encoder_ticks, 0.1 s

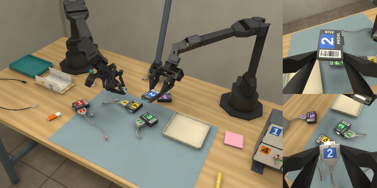R joints 43 21 85 -145 -67 -79, 339 -57 134, -24 51 -83, 93 36 -4, 39. L joints 68 5 105 133 -51 64, 336 95 168, 68 -16 -72, -41 -89 -18, 49. Camera 1156 304 828, -74 -25 -62, -35 94 4
2542,2285,3016,403,1290,1144,39,2821,2109,3243,3561,1469,2775,49

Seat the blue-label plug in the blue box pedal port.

2562,2256,3038,403,1342,1245,29,2848,2129,3136,3631,1322,2742,39
